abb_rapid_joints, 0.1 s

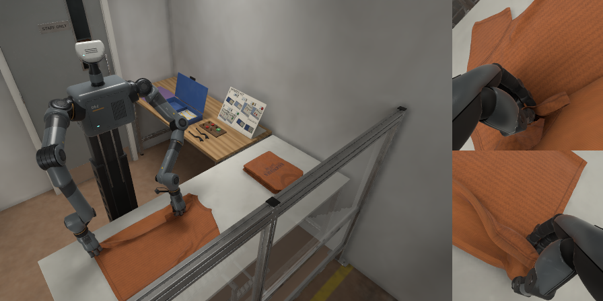R joints 74 43 -147 84 164 7 -10, 401 -325 847, -41 15 -90, 91 0 -42, 42, tips 17 17 124, 26 76 124, 6 76 124, -15 76 121. L joints 32 33 -74 80 27 -55 68, 492 108 864, -35 0 -94, -94 1 35, 0, tips 16 -45 121, 25 -60 124, 6 -59 123, -13 -56 120. Torso joints 910. Base. Camera 1533 -473 2195, -58 54 -60, 67 74 2
T_ROB_R: MoveAbsJ [74.4,42.7,-147.0,83.6,163.8,7.2,-10.3], vmax, fine, tool0;
T_ROB_R: g_MoveTo 42.0;
T_ROB_R: Set_thumb [16.9,17.4,123.5];
T_ROB_R: Set_index [26.2,76.2,124.5];
T_ROB_R: Set_middle [5.6,75.7,124.1];
T_ROB_R: Set_ring [-15.2,75.9,121.0];
T_ROB_L: MoveAbsJ [32.2,33.1,-74.4,80.0,27.4,-54.7,68.1], vmax, fine, tool0;
T_ROB_L: g_MoveTo 0.0;
T_ROB_L: Set_thumb [16.4,-45.3,120.5];
T_ROB_L: Set_index [24.7,-60.0,123.8];
T_ROB_L: Set_middle [5.6,-59.1,123.3];
T_ROB_L: Set_ring [-13.4,-56.5,120.5];
Set_torso [909.8];
Set_base [0.0,0.0,0.0];

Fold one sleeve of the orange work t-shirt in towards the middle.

T_ROB_R: MoveAbsJ [74.4,42.6,-147.0,83.6,163.9,7.2,-10.3], vmax, fine, tool0;
T_ROB_R: g_MoveTo 42.1;
T_ROB_R: Set_thumb [16.9,17.6,123.5];
T_ROB_R: Set_index [26.6,76.8,124.3];
T_ROB_R: Set_middle [5.6,76.2,123.9];
T_ROB_R: Set_ring [-15.4,76.4,121.7];
T_ROB_L: MoveAbsJ [32.1,32.4,-74.6,78.4,27.5,-53.8,67.8], vmax, fine, tool0;
T_ROB_L: Set_thumb [20.8,-68.8,107.8];
T_ROB_L: Set_index [23.7,-42.9,117.1];
T_ROB_L: Set_middle [5.6,-52.8,120.9];
T_ROB_L: Set_ring [-13.6,-57.3,120.5];
Set_base [-0.1,0.0,0.0];
